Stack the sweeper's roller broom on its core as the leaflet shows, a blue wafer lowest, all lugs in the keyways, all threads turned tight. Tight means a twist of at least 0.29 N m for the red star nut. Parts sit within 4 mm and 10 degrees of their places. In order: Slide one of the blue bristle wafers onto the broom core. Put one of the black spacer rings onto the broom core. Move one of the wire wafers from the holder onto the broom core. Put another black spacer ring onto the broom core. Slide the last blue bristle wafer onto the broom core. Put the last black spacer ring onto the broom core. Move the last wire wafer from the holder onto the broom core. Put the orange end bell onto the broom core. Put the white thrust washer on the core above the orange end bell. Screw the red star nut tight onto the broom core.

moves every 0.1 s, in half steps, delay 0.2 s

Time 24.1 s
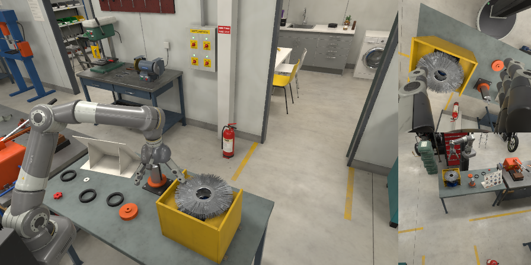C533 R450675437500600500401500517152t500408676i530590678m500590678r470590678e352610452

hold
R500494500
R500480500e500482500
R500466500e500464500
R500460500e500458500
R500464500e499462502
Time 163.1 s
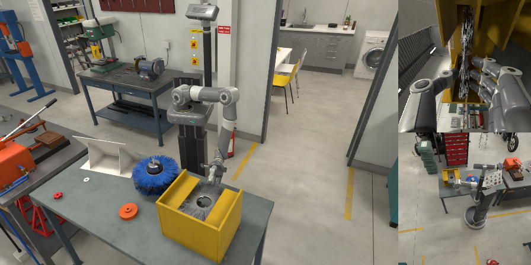C533 R502755505472500404500600499021t500477676i530521678m500521678r470522678e534658588

Rt500504498i500498499m500498499r500499499
Rt500513495i500493498m500494498r500494498
Rt500522490i500487496m500489496r500489496
Rt500524488i500486495m500487495r500487495
Rt500525489i500486495m500486495r500487496
R503500504497500501500t500524489i500486495
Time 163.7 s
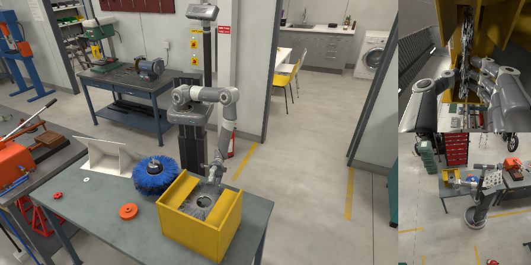C533 R502755505472500404500600500016t500480675i530520678m500519678r470520677e534658588

R509500504495502502500r500487496
R515500505492506503500
R526500506488512505500
R534500503486518506500
R540500500487522505500
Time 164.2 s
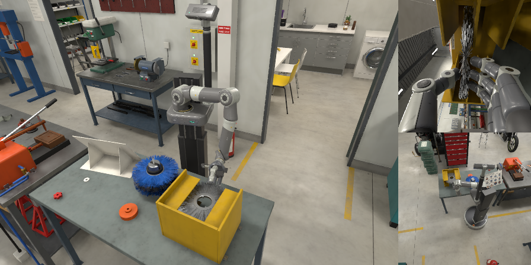C533 R505755506467494406498600494016t500480676i530520678m500519678r470519677e537662590

R543500494487528505500
R541498489491532505500
R541498484494532504500
R541498480497532501500
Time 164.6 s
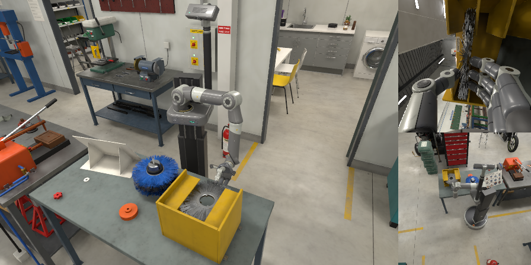C533 R512755506451486414493599488016t500479676i530519677m500519677r470519677e540671592

R537496478498532499500
R536496477502530496500
R531496477506528492500
R526496479509526491500
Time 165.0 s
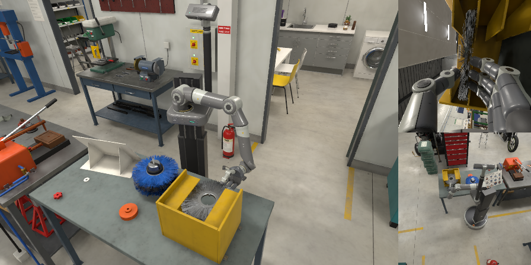C533 R521755502431486429491599490016t500479676i530519677m500519677r470519677e540680591

R521496479509520491500
R515496483507514490500
R511498487504508493500
R507500490502504496500
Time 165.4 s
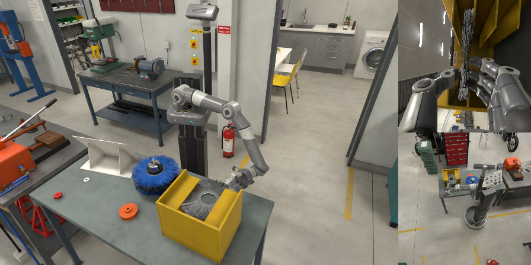C533 R526755498419497442497600498016t500480675i530520678m500519678r470520678e538685588

hold
R502500496
hold
hold
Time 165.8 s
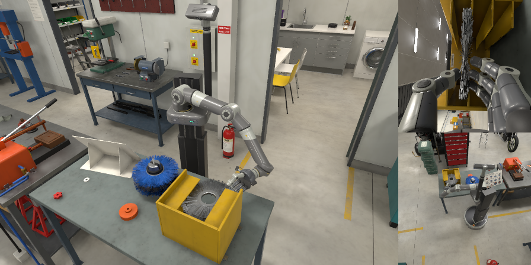C533 R527755497416500445500600499016t500480675i530520678m500519678r470520678e537686588

Rt500514495i500492498m500492498r500492498
Rt500501500i500499500m500499500r500499500
Rt500499500i500501500m500501500r500501500
Rt500497500i500502500m500502500r500502500
Rt500497499i500504499m500504499r500504499
Rt500495499i500505499m500505499r500505499
Rt500495500i500504500m500504500
Rr500502500
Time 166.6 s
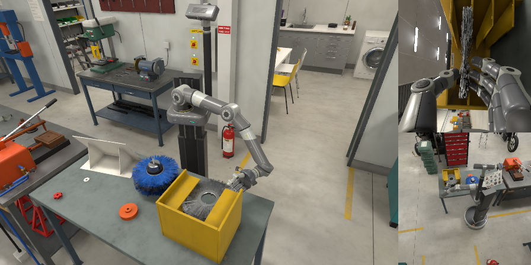C533 R527755497417500445500600500023t500477675i530523678m500523678r470523678e537686588

R502500501
R506500505
R514500511
R525500517
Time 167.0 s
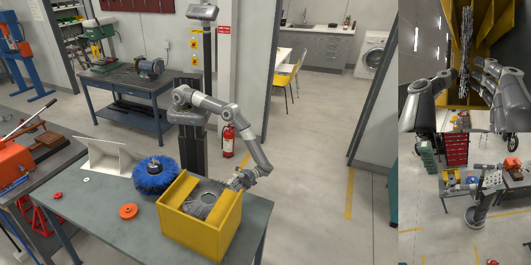C533 R528755497417500445500600500030t500473675i530526678m500526678r470526678e537686588

R532500525500498500500e508500515
R535500533503492499500
R530498535503486499500
R518498536503480499500
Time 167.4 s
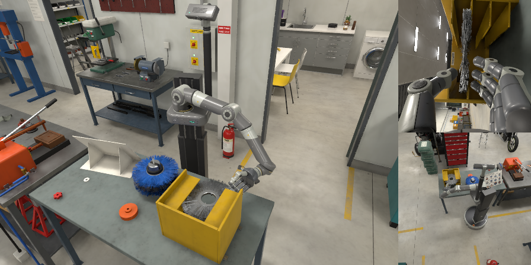C533 R534755502418500443500600500030t500472675i530526678m500526678r470526678e540685592

R504496538504474497500
R491492538504470495500
R480490537506470496500
R468484538508470497500e483410503
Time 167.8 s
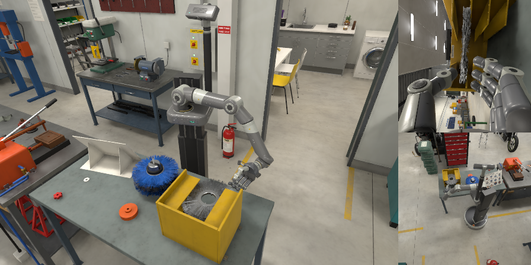C533 R537754509429503430501600503030t500472675i530526678m500526678r470526678e542669596

R459480538509470495500
R447476536509470495500
R436472536509470495500
R430468535509470495500
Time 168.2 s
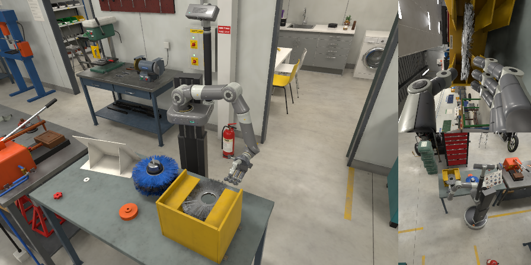C533 R530751517449509415503600509030t500472675i530526678m500526678r470526678e537649597

R424466532509470495500
R431470527507474495500e464442500
R443478521506478496500e469458496
R458486513505484498500
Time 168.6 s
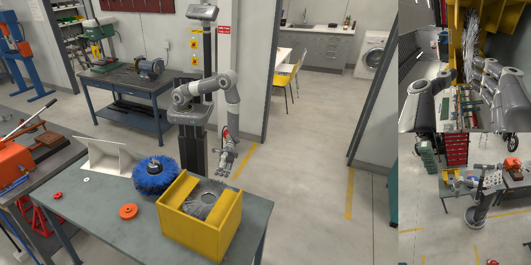C533 R515744524471517406504599517030t500472675i530526678m500526678r470526678e529632598

R477492506503490499500
R489496504
hold
hold
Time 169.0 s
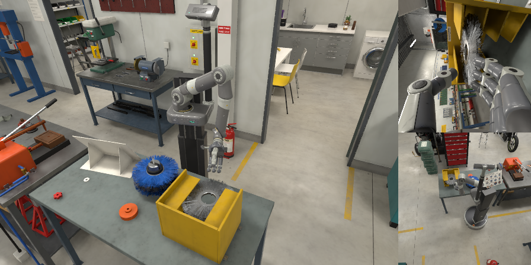C533 R507741527482521404504598520030t500472675i530526678m500526678r470526678e526628598

R501508498496502500500
R502518496492502503500
R506534492485504504500
R509548486480506504500
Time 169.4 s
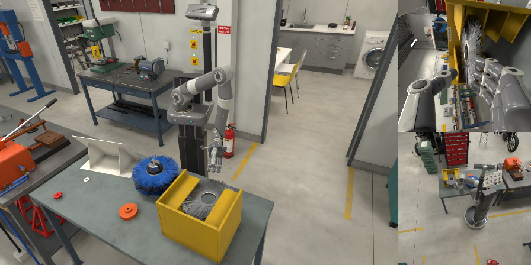C533 R507742527481518403504598518030t500472675i530526678m500526678r470526678e529632598

R505552480479506506500
R501544471482504505500
R494528462488502503500
R492514458
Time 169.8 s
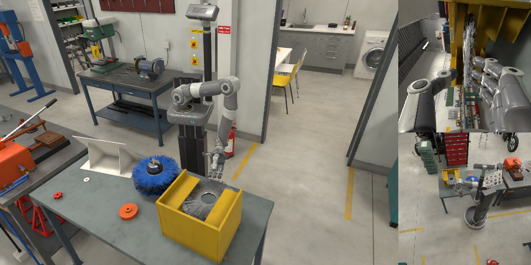C533 R509752523477504403500600504030t500472675i530526678m500526678r470526678e539654596

R492504463498500499500
R492500471
R494500479
R497500488
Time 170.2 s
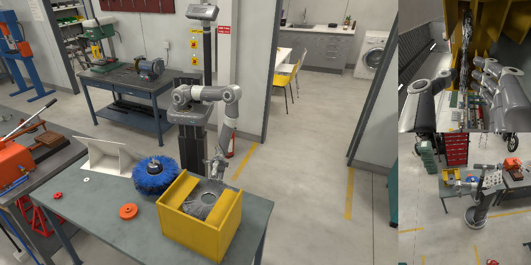C533 R507755513476499403500600499030t500472675i530526678m500526678r470526678e538658593

Re503498504
hold
hold
hold
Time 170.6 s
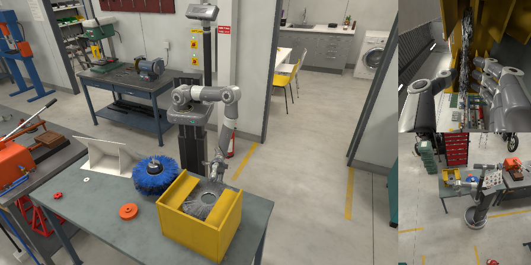C533 R507755512477499403500600499030t500472675i530526678m500526678r470526678e538658593

Rt500503500i500496500m500496500r500496500
Rt500504500i500495500m500495500r500495500
Ri500495500m500495500
Rt500504500i500495500m500495500r500495500
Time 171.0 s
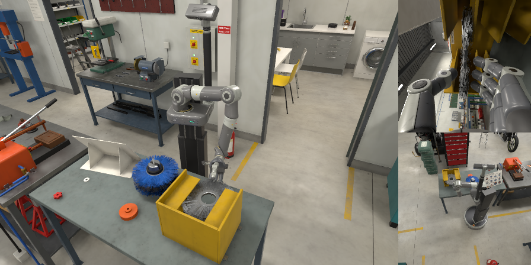C533 R507755512477499403500600499027t500473675i530525678m500524678r470524678e538658593

Rt500504500i500495500m500495500r500495500
Rt500504500i500498500m500499500r500499500
Rt500503499i500497499m500497499r500498499
R498498499t500512495i500493497m500492497r500493497
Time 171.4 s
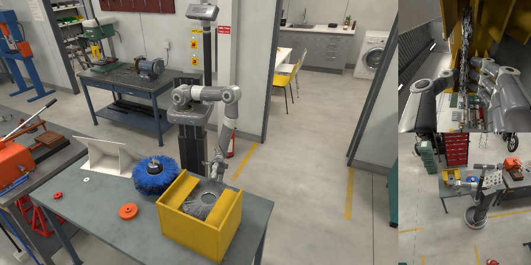C533 R507755512477500403500600499019t500477676i530520679m500520679r470521678e538658593

Rt500521490i500487495m500487495r500487495
Rt500523489i500486494m500486494r500486495
Rt500523490i500486495m500486495
R500498504499500502500
R502496510496500503500
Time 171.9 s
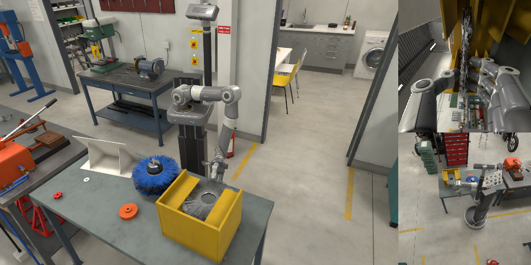C533 R506755512477500403500600500016t500479675i530519678m500519678r470519677e538658593

R506496519490500502500
R512494530483500503500
R517492542477500506500
R521492548471500508500
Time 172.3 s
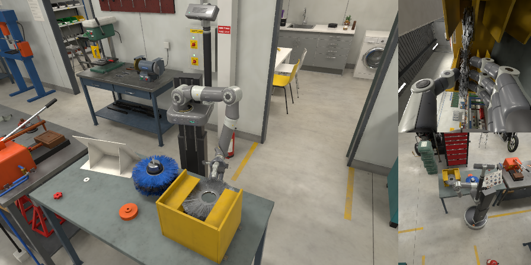C533 R508754516477493403499600493016t500479675i530519678m500519678r470519677e541662596

R523492553467502508500
R526490555467502508500t500525488i500488496m500488496r500489497
R536492558471504508500
R546494560475510506500i500490498m500490498r500491498
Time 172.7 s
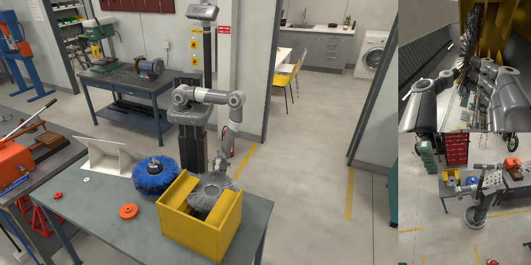C533 R513752527477472407493596473018t500476677i530517676m500517676r470517676e549676609

R555494565482516505500e518528553
R565494567488522503500
R570494567492526503500
R570494570494530504500
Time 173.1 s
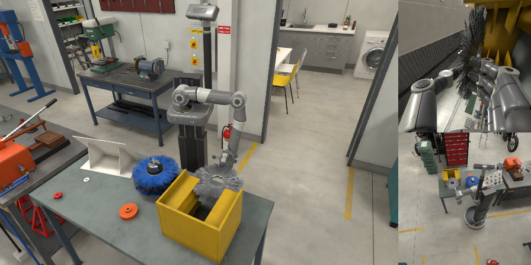C533 R525752542467463413487593465019t500476677i530518677m500518677r470518677e554680621

R562492568492532503500
R549488564492534503500e508526548
R526482557494536504500
R500476549494536504500
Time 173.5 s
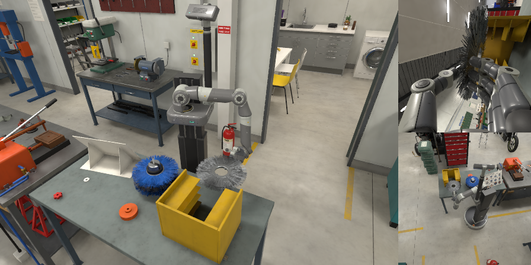C533 R539750558447463424478593470019t500476677i530518677m500518677r470518677e556682633

R471468541494534504500
R445460531494534504500t500528486
R422458518495536506500
R409458509495536506500
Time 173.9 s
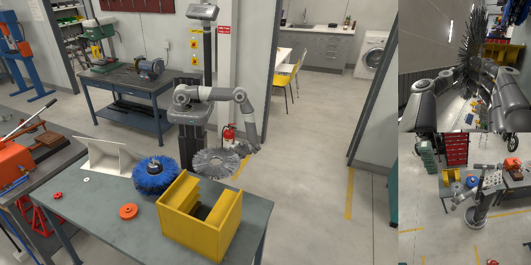C533 R533744569428463441472593477019t500476677i530518677m500518677r470518677e556678635

R404458500495536506500e489474446
R402462492495536506500e483476434
R400466482495536506500e479482430
R399468475496534507500
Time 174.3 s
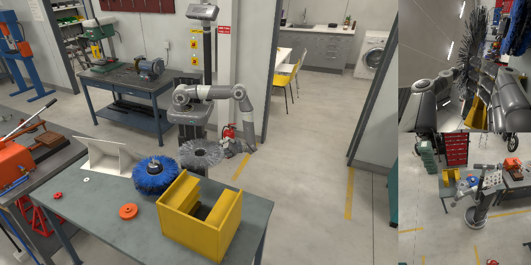C533 R513736570415463463466593486019t500476677i530518677m500518677r470518677e554669623

R400474469497532505500
R399480462497532505500
R400484458497530505500
R402488454499528506500e458512422
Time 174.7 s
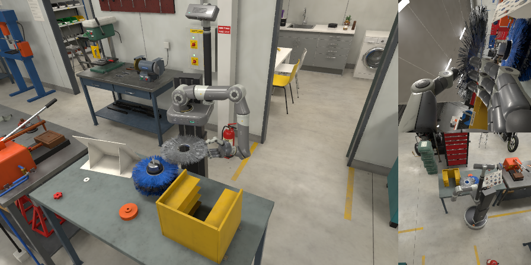C533 R491731564408463486463593494019t500476677i530518677m500518677r470518677e546664605

R403492453499526506500e454518422
R403496453499524506500
R406500452499522506500
R407502453499520506500
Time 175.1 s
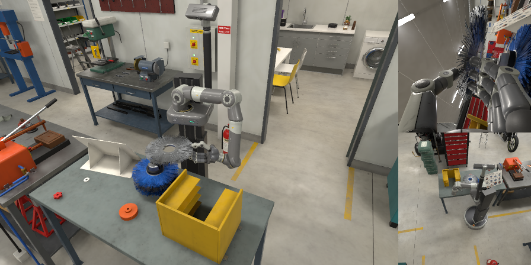C533 R470730553407463505463593502019t500476677i530518677m500518677r470518677e535665588

R418502458502518505500
R431502464502514505500t500529485i500490497m500490497r500491498
R453500477502508505500
R472500489502504505500
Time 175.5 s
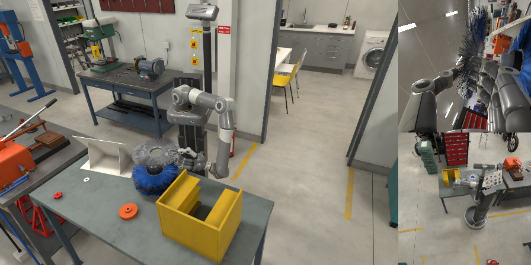C533 R451732543409463520463593508019t500476677i530518677m500518677r470518677e525670575

R487498494
R496496498501500507500
R499496502
R499496502502500510500
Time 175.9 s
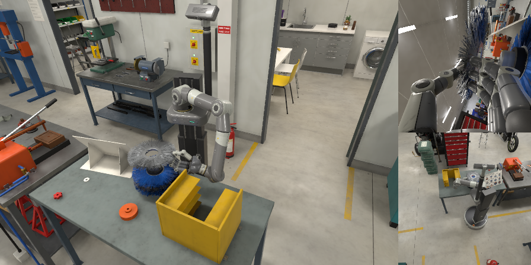C533 R449732542410463521463593508019t500476676i530519677m500519677r470519677e523671573

hold
R499498502503500508500
hold
R498498504503500508500
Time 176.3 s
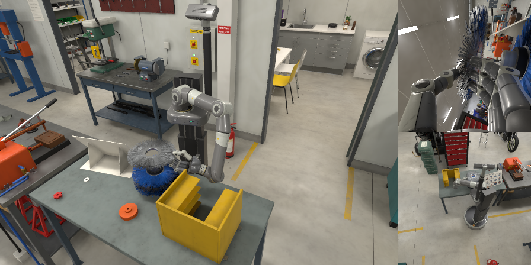C533 R449732542410461521462592509019t500476676i530519677m500519677r470519677e523673574

R497504501
R497512501502500505500e492512494
R496524503499500502500e484510488
R495534502498502499500e488516492
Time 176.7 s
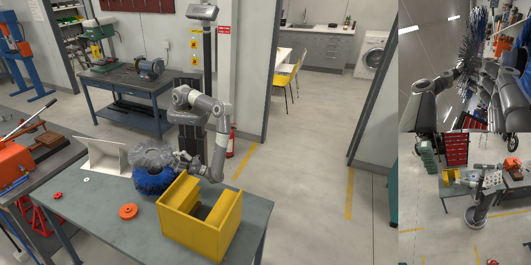C533 R449734542410461521462592509019t500476676i530519677m500519677r470519677e522674572

R495540502499502497500e493516492
R495542502500500496500e491514491
R496534503499500497500e495512496
R499524502500500500500
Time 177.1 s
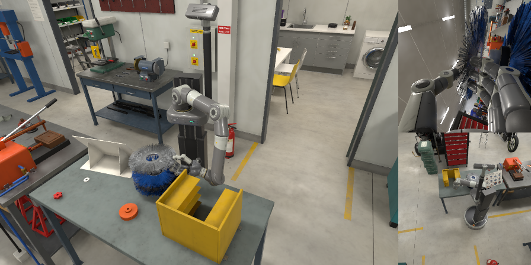C533 R448744542408469522469595507019t500476676i530519677m500519677r470519677e518676569

R500516500500500500500t500529484i500490498m500490498
R502510501501500498500
R502502501499500493500
R500498500495500487500
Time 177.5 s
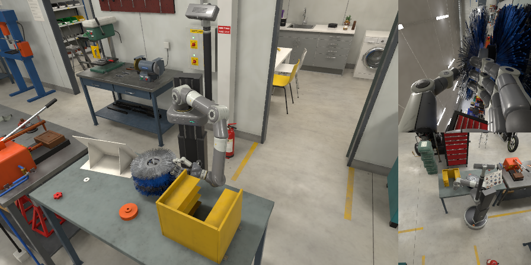C533 R448748542406473522474596507019t500477676i530519677m500519677r470519677e517677568

R499496502494500481500
R497496501494502477500
R497498501493502474500
R497498501493500472500i500487496m500488497r500488496
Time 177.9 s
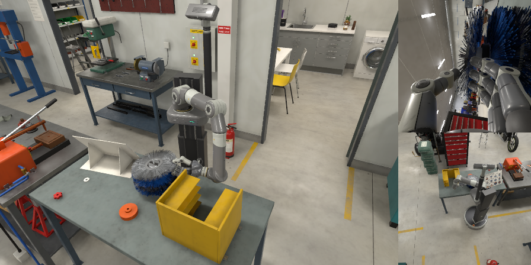C533 R448748542403495524495600501017t500479674i530520678m500520678r470521678e511663566

R497496501494500475500
R497498501494500479500t500524488i500485495m500485495r500485495
R499500502496500485500
R499498502497500492500
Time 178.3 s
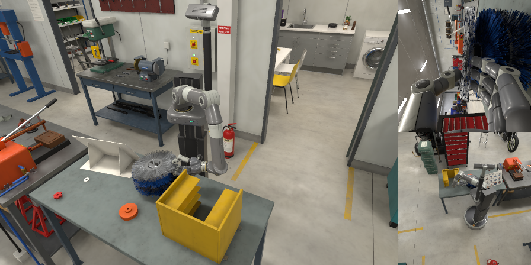C533 R448748542404514523514599497016t500483672i530522679m500522679r470522679e503650565

R499498502499500497500t500521490i500483494m500483494r500483494
hold
hold
R498502499499500493500t500511496i500491498m500491498r500491498
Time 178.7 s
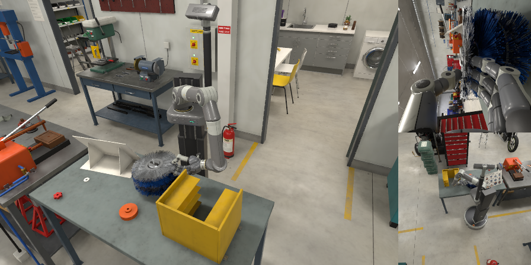C533 R448749542404517523516599496015t500483672i530522679m500522679r470522679e501647565

R498504499t500501500i500499500m500499500r500500501
R497504501t500498500i500501500m500501500r500501500
R499504502t500497500i500502499m500502499r500502499
Rt500496500i500503499m500503499r500503499
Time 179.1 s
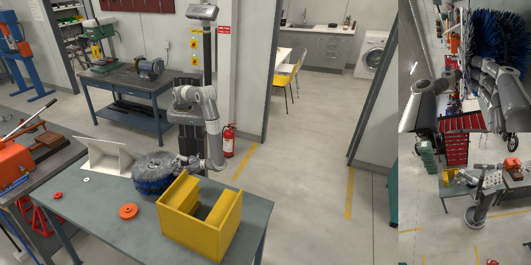C533 R448749542405520523519598495019t500481672i530523680m500524680r470524680e500646565

R500504500t500490501i500510499m500510499r500509499
R507504499t500479503i500516499m500519499r500519499
R518502495t500472503i500529499m500524499r500523499
R530498493t500468503i500530499m500534498r500534498
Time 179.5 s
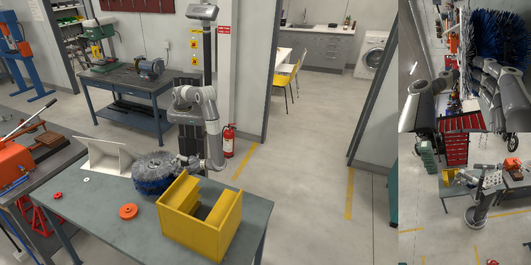C533 R449749542405520523520598495041t500468674i530533678m500533678r470533678e500646565

R541492493501500498500t500468501i500541496m500537497r500536497
R542478496500498491500t500473500i500541493m500545493r500541493
R536460500502496483500t500480500i500527497m500526497r500526497
R520440505502494474500i500504501m500504501r500505501
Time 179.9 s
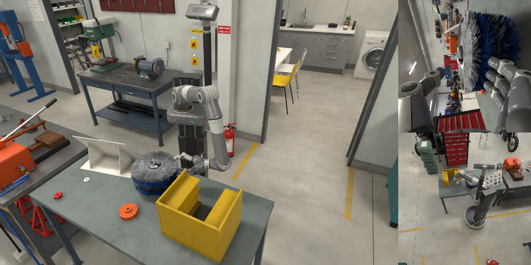C533 R458746540406525522525597496120t500434676i530577674m500578674r470576674e503644568

R501430507500492469500i500493504m500491504r500493504
R482430500499492466500i500490504m500490504
R469434487500492464500t500498499m500494502r500495502
R453442473500492464500
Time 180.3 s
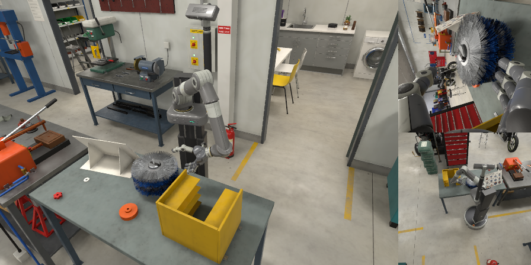C533 R457732540413547516548588499124t500427676i530574677m500574677r470574677e492620577

R441450462497492465500
R428460452499494466500
R421472444498494468500
R415486436496494471500
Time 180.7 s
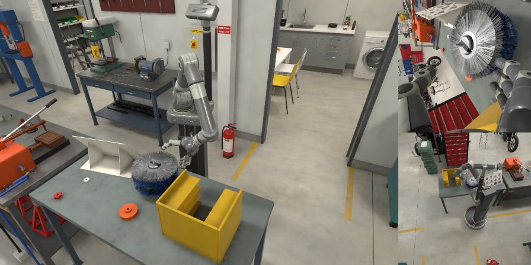C533 R444722531428569511569572502123t500426676i530572678m500572678r470573678e473604588

R414496436497494474500
R414504436496494476500
R414514436495494478500
R413524437497496479500
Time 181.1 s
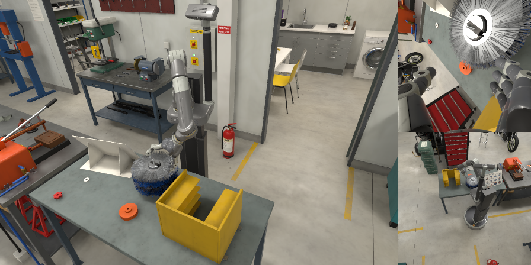C533 R425722516443582507582557504123t500425676i530572678m500572678r470573678e459602588

R414532438497496479500
R417540442497496479500
R419546447495496478500
R421556452495496478500
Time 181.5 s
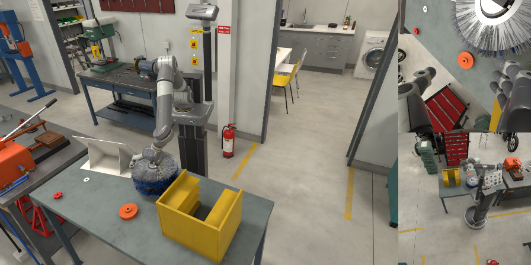C533 R406729503457590505590542505123t500425676i530572678m500572678r470573678e445610581

R424564456495496478500
R429576463496496476500
R437584474495496473500
R447592485495496473500
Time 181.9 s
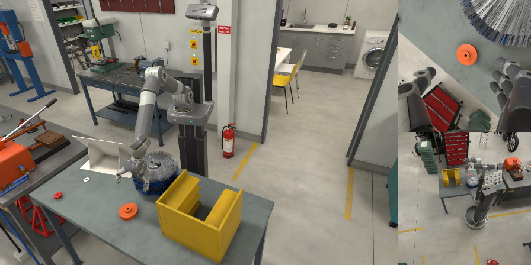C533 R392742494472596503596528507123t500425676i530572678m500572678r470573678e428624574

R455596496495496473500
R469600505497496474500
R480598510497498479500
R491588509498498486500
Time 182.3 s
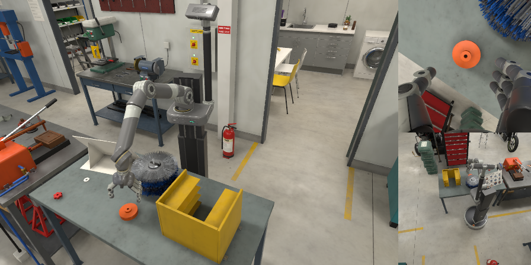C533 R382763492492600501599508509123t500425676i530572678m500572678r470573678e411641572

R499572506499498493500
R503550504499500497500
R501528503
R501512503
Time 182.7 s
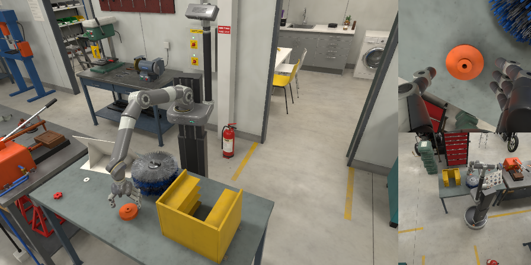C533 R380779493499600500600501510123t500425676i530572678m500572678r470573678e406653571

R502504501
hold
hold
R500506500
